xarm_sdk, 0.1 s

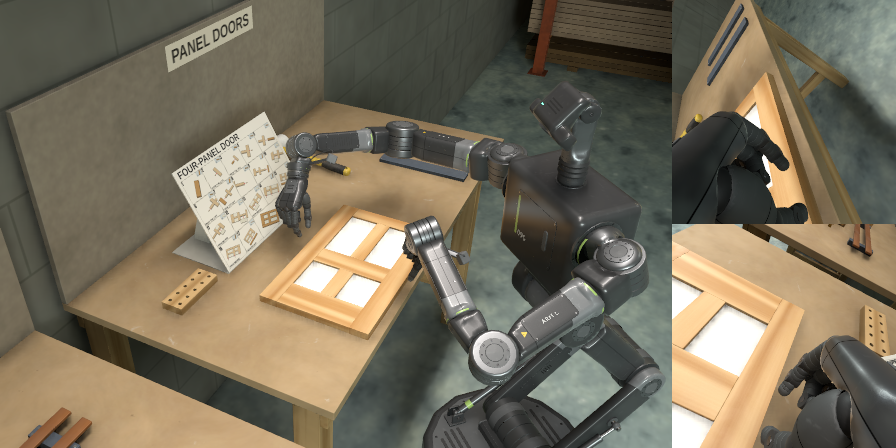R 540 -373 80, -17 17 -97, 72 69 -1, 19, tips 15 23 124, 15 70 125, 6 43 74, -10 40 66, -21 39 59. L 324 -119 74, 19 -18 -96, 66 75 -1, 21, tips 15 -22 125, 15 -72 125, 6 -44 74, -10 -40 66, -21 -39 59. Base. Camera 935 1035 1100, -27 -78 -57, -95 32 1
right.set_servo_cartesian([539.7, -373.2, 80.1, -179.6, -14.1, 133.9])
right.set_gripper_position(167)
right.move_thumb(14.8, 23.0, 124.2)
right.move_index(14.9, 70.4, 125.3)
right.move_middle(6.2, 43.2, 74.4)
right.move_ring(-10.0, 40.5, 65.7)
right.move_little(-21.5, 39.2, 59.4)
left.set_servo_cartesian([323.7, -119.4, 74.1, -179.2, 15.2, 139.2])
left.set_gripper_position(182)
left.move_thumb(14.8, -22.2, 124.6)
left.move_index(15.0, -71.8, 125.4)
left.move_middle(6.4, -43.6, 74.5)
left.move_ring(-9.6, -40.4, 66.3)
left.move_little(-21.3, -38.9, 59.4)
base.move(0.0, 0.0, 0.0)

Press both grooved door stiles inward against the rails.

right.set_servo_cartesian([513.8, -351.5, 119.7, -179.1, -12.8, 131.3])
right.set_gripper_position(362)
right.move_thumb(14.8, 6.0, 124.2)
right.move_index(14.9, 87.4, 125.3)
right.move_middle(6.0, 43.2, 74.5)
right.move_ring(-10.0, 40.6, 65.0)
right.move_little(-21.1, 39.8, 59.0)
left.set_servo_cartesian([331.1, -78.8, 99.1, -178.4, 14.3, 147.9])
left.set_gripper_position(377)
left.move_thumb(14.8, -5.2, 124.6)
left.move_index(15.0, -88.8, 125.4)
left.move_middle(6.3, -43.5, 74.5)
left.move_ring(-9.6, -40.4, 66.5)
left.move_little(-21.1, -38.9, 59.5)
